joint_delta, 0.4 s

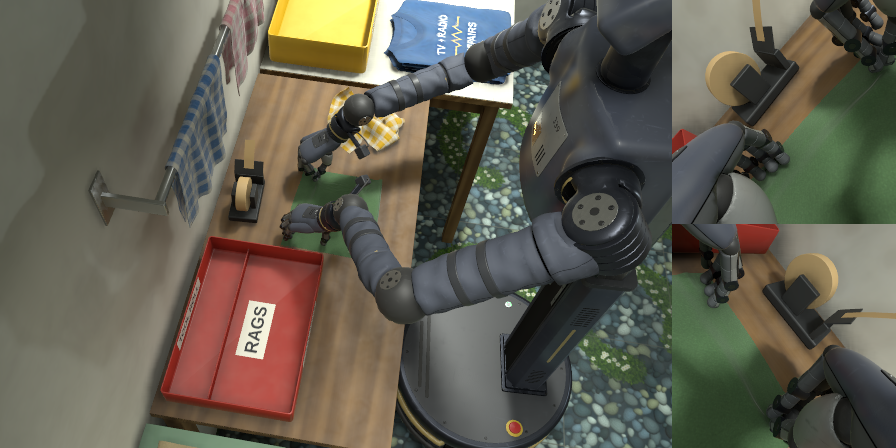R joints 17 33 -37 85 32 -45 9, 538 -214 803, 0 0 -100, 93 36 0, 0, tips 13 40 124, 22 48 125, 4 50 124, -13 51 122, -28 53 109. L joints 54 10 -101 71 18 -45 75, 534 -47 795, 2 -1 -100, -93 37 -2, 63, tips 14 -7 124, 21 -85 126, 4 -85 125, -13 -82 122, -27 -84 111. Torso joints 825. Base. Camera 427 765 2099, 3 -54 -84, -99 -10 3

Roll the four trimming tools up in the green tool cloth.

R501500500500500499500500t501504499i500501500m500500500r500501500l500501500 L496499500493489505505484t501496500i500503500m500503500r500499500l500498499 B500500500
